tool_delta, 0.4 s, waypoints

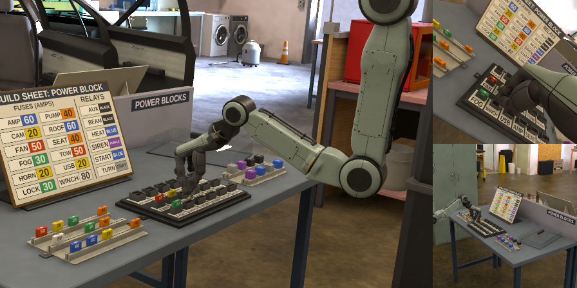R -32 539 1576, 0 100 0, -83 -1 56, 0, tips 22 51 147, 34 57 149, 8 67 151, -13 51 67. Base. Camera 613, 2 25 97, 100 -8 0

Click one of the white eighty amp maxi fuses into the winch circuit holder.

R501497500493499475500t501527488i493487493m499482491r500500501 B500500500
